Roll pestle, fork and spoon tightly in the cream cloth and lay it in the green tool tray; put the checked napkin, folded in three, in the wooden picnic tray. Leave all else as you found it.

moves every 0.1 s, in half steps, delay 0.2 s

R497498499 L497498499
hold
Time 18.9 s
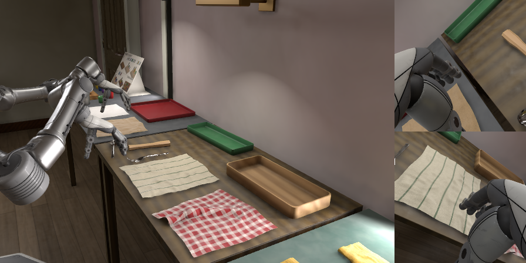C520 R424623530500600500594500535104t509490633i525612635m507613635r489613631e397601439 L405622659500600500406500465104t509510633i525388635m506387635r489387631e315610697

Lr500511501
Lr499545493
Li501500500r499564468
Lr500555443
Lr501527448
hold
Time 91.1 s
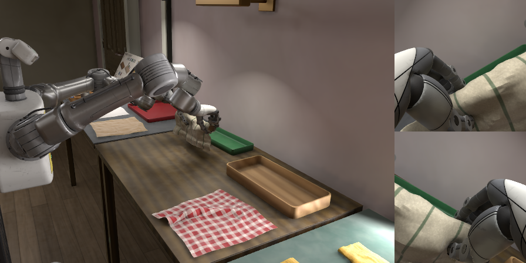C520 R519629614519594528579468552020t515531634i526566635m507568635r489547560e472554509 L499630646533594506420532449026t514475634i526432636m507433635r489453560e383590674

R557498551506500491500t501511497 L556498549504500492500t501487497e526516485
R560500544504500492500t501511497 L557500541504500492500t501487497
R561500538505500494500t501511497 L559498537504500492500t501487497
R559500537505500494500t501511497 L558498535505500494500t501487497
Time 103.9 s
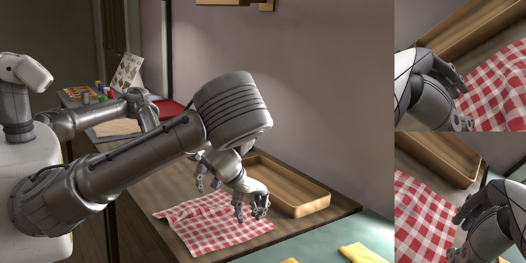C520 R540644465500600500589500546035t514525634i526576635m507577636r489543571e517543382 L513644509500600500420500440036t514475634i526424636m507423635r489457572e445589569

R493532515500494500500 L493532505
R493540517500494500500 L493540505500502500500
R495540513500494500500 L494538502500502500500
R494534509 L494532502500502500500
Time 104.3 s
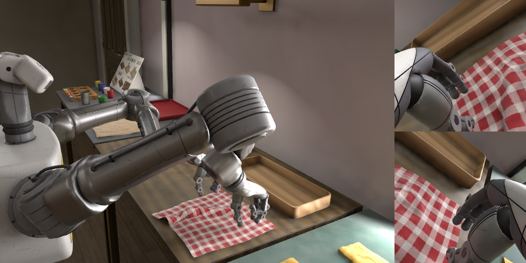C520 R540651468500600500587500549035t514525634i526576635m507577636r489543571e519546386 L512651509500600500420500441036t514475634i526424636m507423635r489457572e444594570

R495522503502498499500 L496522501
R497512499 L497514499
R498504501 L499506498
Li500499500
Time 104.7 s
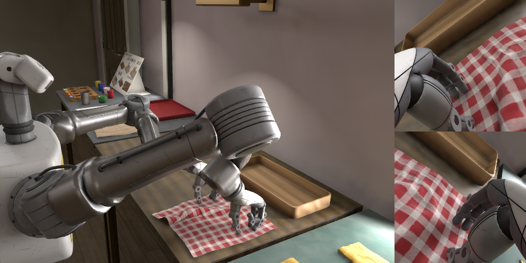C520 R539656469500600500586500551035t514525634i526576635m507577635r489543571e521550389 L512656509500600500419500441036t514475634i526424636m507423635r489457572e444598570

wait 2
R499502498i500501500
R497504499 L497504499
Rt500503500i500497500m500497500 Lt501496500i500504500m500504500
R497506499t501504500i500496500m500495500 Lt501495500i500505500m500505500
Lt501495500i500506500m500505500
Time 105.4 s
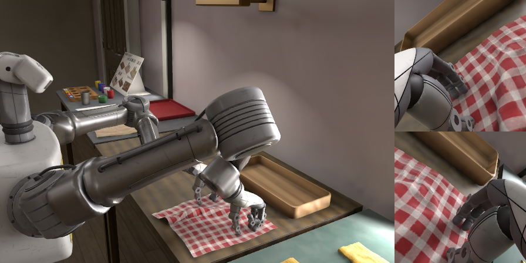C520 R539656469500600500586499551035t514525634i525576635m507576635r489543571e522550389 L512656509500600500419500441035t514475634i526424636m507423635r489457572e444598570

R499506498t501504500i500496500m500495500 Lt501494500i500506500m500505500
Ri500496500m500495500 L500506500t501494500i500506500m500505500
Rt501504500i500496500 Lt501493500i500506500m500505500
Ri500496500m500495500 Lt501492500i500506500m500506500
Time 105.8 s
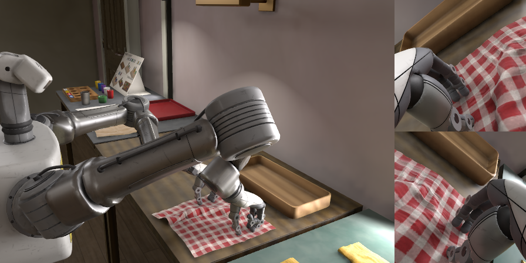C520 R539656469500600500586500551027t515527634i525571635m507570635r489543571e522550389 L512656509500600500419500441026t515473635i526431636m507430636r489457572e444598570

Rt501504500i500496500m500495500 L501504502t502491499i500506500m500505500
Rt501504500i500496500 Lt502490499i500506500m500506500
Rt501505500i500496500m500495500 Lt502490499i500506500m500506500
R500504500t501506500i500496500m500495500 Lt501492499i500507499m500506499
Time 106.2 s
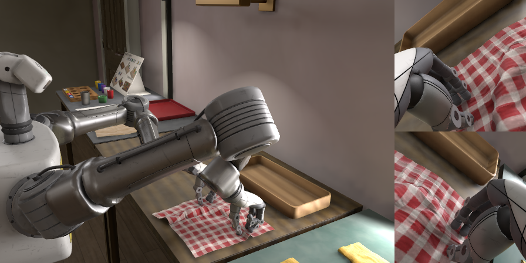C520 R539656469500600500586500551020t515529634i525565635m507564635r489543571e522550389 L512656509500600500419500441012t516467635i526439636m507438636r489457572e444598570

Rt501506500i500496500 Lt501492499i500507499m500506499
Rt501506500i500496500m500495500 Lt501492499i500507499m500505500
Rt501506500i500496500m500495500 Lt501493499i500505499m500504500
Rt501507500i500496500m500495500 Lt501493499m500505500
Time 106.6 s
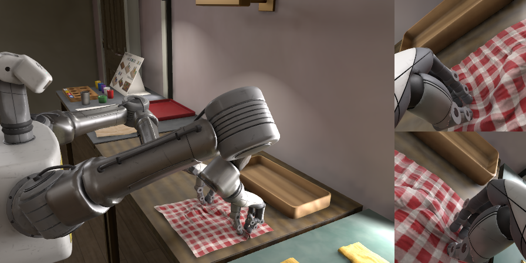C520 R539656469500600500586500551012t515532635i525561635m507559635r489543571e522550389 L512656509500600500419500441001t516462635i526446635m507444635r489457572e444598570

Rt501507499i500495500m500495500 L498506501t501493500
Rt501508499i500495500m500495500
Rt501508500i500495500 Lt501492499
R500506500t501506500i500495499 L498506501t501491499i499499501
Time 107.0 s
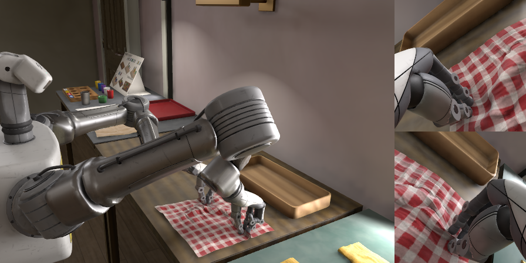C520 R539656469500600500586500551000t516537635i526555636m507552636r489543571e522550389 L512656509500600500419500441000t517459636i526448635m508446636r489457572e444598570

Rt501507498i499497499m500496498 Lt502486495i498503499m499507496r500500498
Rt502517494i498492497m499492496r500500497 Lt503478492i497507497m498511494r500500497
R499506498t503524491i496489496m498489494 L501504502t504472489i497511496m498514493r500500497
Rt503526490i496489495m498488493r500500497 Lt503472489r500500497
